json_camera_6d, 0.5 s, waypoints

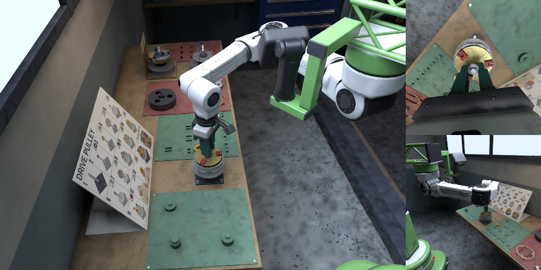R 17 46 1109, 4 73 68, -46 62 -64, 25. Base. Camera 914, -4 -73 -68
{"arm": {"position": [0.017, 0.046, 1.109], "rotation": [0.888, 0.285, -0.362, -0.459, 0.619, -0.638], "gripper": 0.025}, "base": [0.000, 0.000, 0.000]}

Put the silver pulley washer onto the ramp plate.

{"arm": {"position": [0.018, 0.052, 1.115], "rotation": [0.888, 0.285, -0.362, -0.458, 0.619, -0.638], "gripper": 0.036}, "base": [0.000, 0.000, 0.000]}
